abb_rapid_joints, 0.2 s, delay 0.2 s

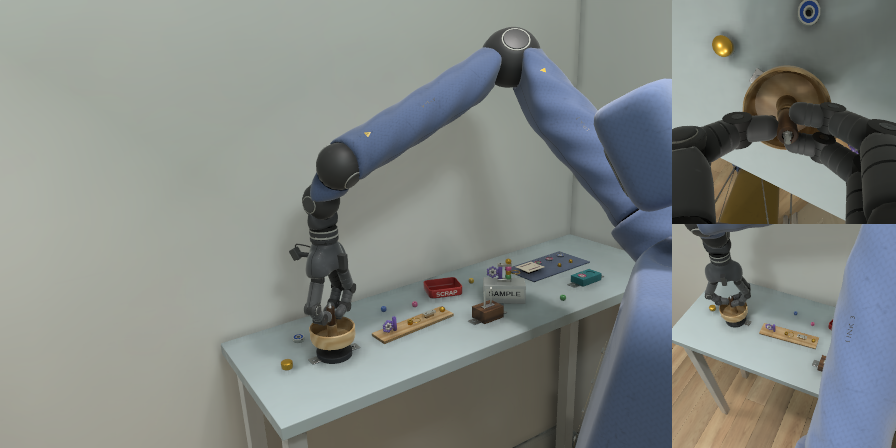R joints 136 13 -125 106 -55 37 -101, 705 22 941, 1 1 -100, 20 -98 -1, 6, tips 0 -16 158, 15 14 160, -15 11 160. Torso joints 458. Camera -82 794 1505, 66 -68 -30, -73 -67 -8
MoveAbsJ [136.4,13.1,-125.1,106.0,-55.3,36.7,-101.0], vmax, fine, tool0;
g_MoveTo 6.0;
Set_thumb [0.0,-16.0,158.0];
Set_index [15.2,13.9,160.5];
Set_middle [-15.2,11.2,159.6];
Set_torso [458.1];

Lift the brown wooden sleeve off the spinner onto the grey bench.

MoveAbsJ [140.6,12.9,-124.8,104.2,-56.6,41.9,-102.6], vmax, fine, tool0;
g_MoveTo 0.0;
Set_thumb [0.0,-13.3,156.6];
Set_index [15.2,9.5,158.7];
Set_middle [-15.2,9.9,158.9];
